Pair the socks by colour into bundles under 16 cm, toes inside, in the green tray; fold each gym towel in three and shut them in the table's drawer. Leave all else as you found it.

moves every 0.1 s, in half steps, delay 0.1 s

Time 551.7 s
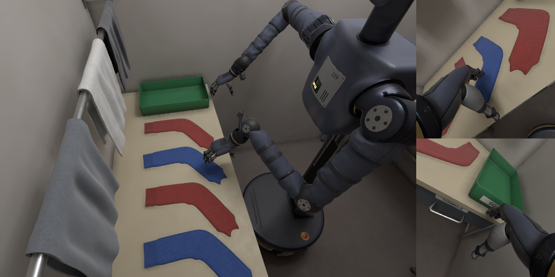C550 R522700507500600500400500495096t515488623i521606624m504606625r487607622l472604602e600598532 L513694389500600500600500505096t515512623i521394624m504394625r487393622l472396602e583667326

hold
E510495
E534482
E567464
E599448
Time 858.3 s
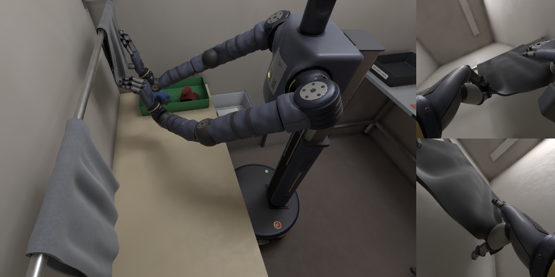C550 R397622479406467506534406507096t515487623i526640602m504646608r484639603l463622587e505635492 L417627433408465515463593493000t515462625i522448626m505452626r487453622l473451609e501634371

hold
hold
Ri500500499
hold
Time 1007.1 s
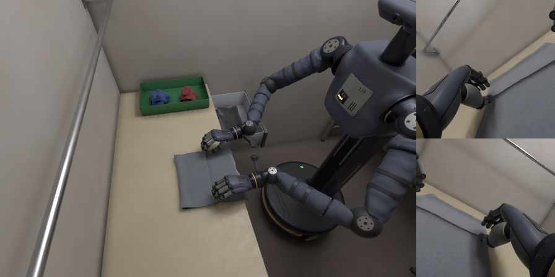C550 R500698399435569468431429486018t515530624i521563625m504564625r488564622l473566609e582674491 L510698349432571481570570514018t515470624i521437625m504437625r487436622l472434610e621668308

R512498502e499496508 L514498503
R508500501 L508498501
hold
hold
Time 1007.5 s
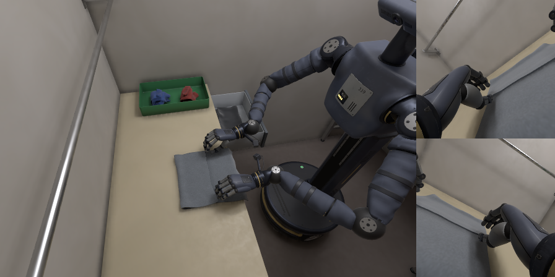C550 R503698400435569468431429486018t515530624i521563625m504564625r488564622l473566609e583674493 L513697349432571481570570514018t515470624i521437625m504437625r487436622l472434610e622668307

L500500500
hold
R500498500
R504496501 L506498501
R512492502502502502500 L512494500500500502500
R522488504503506505500 L523488498501502504500e513492484
R532486504505508507500 L533484496503504507500
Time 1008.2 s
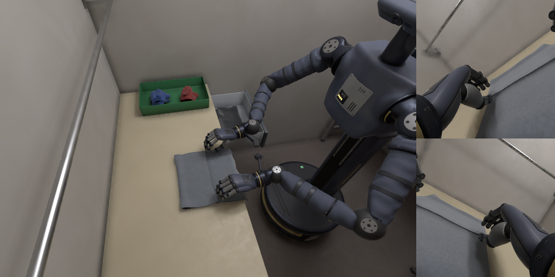C550 R504697400435569469431429486018t515530624i521563625m504564625r488564622l473566609e583674493 L514697349432571481569571514018t515470624i521437625m504437625r487436622l472434610e623668307

R542484506506508509500 L542484496502504509500
R547484509506508509500 L549486499502506509500
R549490509506510509500 L551488501502506509500
R551494508508512512500e516516499 L553494502504506511500
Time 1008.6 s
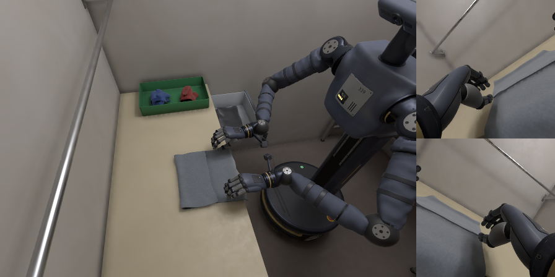C550 R512693402429566476435425487018t515530624i521563625m505564625r488564622l473566609e587677494 L523693349427567485566574512018t515470624i521437625m504437625r487436622l472434610e630667301

R552498506508512512500 L552498504504506513500e538496481
R551502508506512513500 L552502506502506513500
R551510508505510515500 L551510508501504514500
R550518507505510515500 L549516509501504518500
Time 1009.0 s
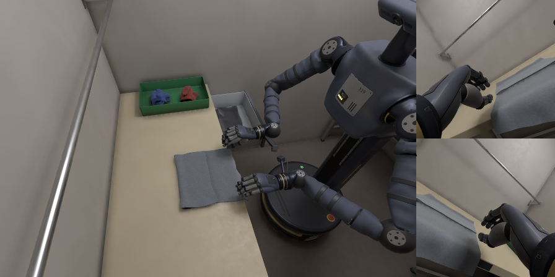C550 R524693404421560486441420489018t515530624i521563625m505564625r488564622l473566609e591681494 L534692350421560490559580511018t515470624i521437625m504437625r487436622l472434610e639666297

R546522507503510517500 L547522509499504518500
R544528506503510517500 L544530506499504518500
R538536505503512517500 L538538505498504520500
R530544504503512519500e519518473 L529544506498506522500
